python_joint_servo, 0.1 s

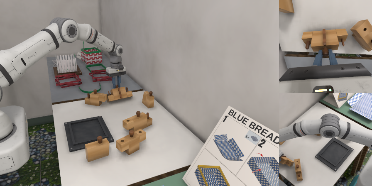R joints -30 62 57 0 61 116, 678 356 82, 0 0 -100, -100 -6 0, 20. Torso joints 525. Camera 235 -789 579, 43 81 -41, 89 -46 2
arm.servo_j([-0.523, 1.077, 1.000, 0.002, 1.060, 2.032])
arm.gripper.move(0.020)
torso.move(0.525)

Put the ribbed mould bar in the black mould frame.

arm.servo_j([-0.504, 1.046, 1.045, 0.001, 1.048, 2.014])
arm.gripper.move(0.019)
